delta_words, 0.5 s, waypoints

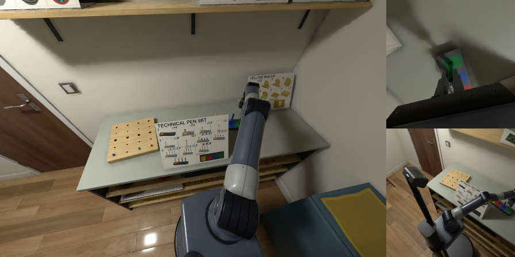R 362 660 696, 1 100 0, -1 0 -100, 13. Base. Head -9 49. Camera 1598, 0 76 65, 100 0 0

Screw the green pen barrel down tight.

R tipaway 0 open 17 B500500500
